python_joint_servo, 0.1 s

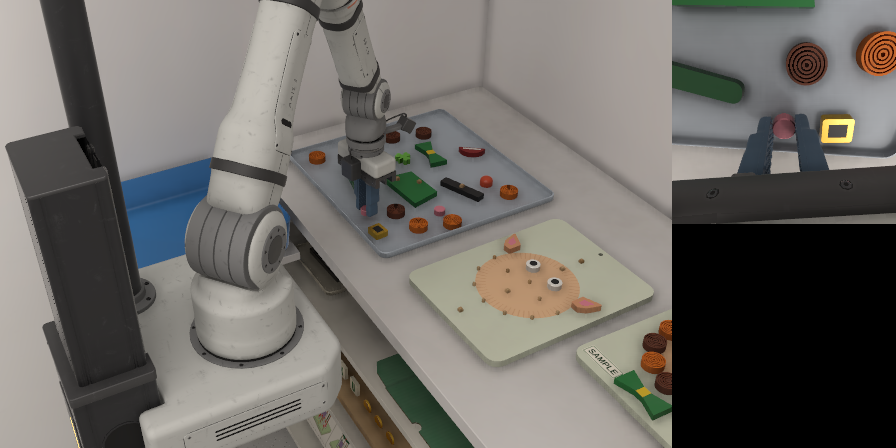R joints -38 31 124 0 25 28, 401 265 873, 0 0 -100, 17 -98 0, 19. Torso joints 521. Base. Camera -240 -937 1808, 35 73 -58, 89 -45 -3
arm.servo_j([-0.660, 0.540, 2.157, 0.005, 0.442, 0.480])
arm.gripper.move(0.019)
torso.move(0.521)
base.move(0.000, 0.000, 0.000)

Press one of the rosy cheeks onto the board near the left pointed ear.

arm.servo_j([-0.602, 0.488, 2.167, 0.006, 0.487, 0.422])
arm.gripper.move(0.000)
